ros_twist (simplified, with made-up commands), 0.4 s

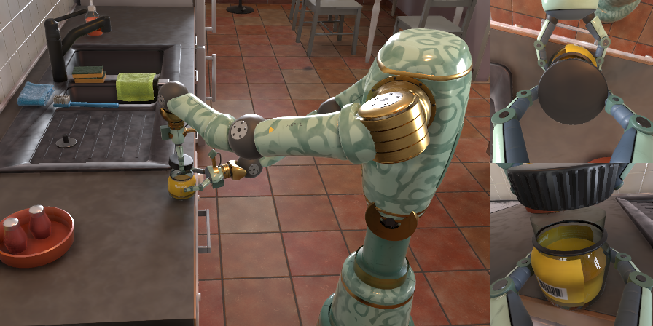R 499 17 35, 74 66 -11, 66 -75 0, 59, tips 0 -35 96, 0 34 97. L 506 22 95, -3 -4 -100, -59 80 -1, 49, tips 0 31 96, 0 -29 96. Camera -16 915 744, 31 -79 -53, -92 -39 3

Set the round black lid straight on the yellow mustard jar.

right_twist: {linear: {x: 0.000, y: 0.000, z: 0.000}, angular: {x: 0.00, y: 0.00, z: 0.00}}
right_gripper: {position: 0.044}
right_thumb: {thumb_x: 0.000, thumb_y: 0.000, thumb_z: 0.000}
right_index: {index_x: 0.000, index_y: 0.000, index_z: 0.000}
left_twist: {linear: {x: 0.001, y: 0.001, z: -0.011}, angular: {x: -0.19, y: 0.18, z: 0.68}}
left_gripper: {position: 0.034}
left_thumb: {thumb_x: 0.000, thumb_y: 0.000, thumb_z: 0.000}
left_index: {index_x: 0.000, index_y: 0.000, index_z: 0.000}
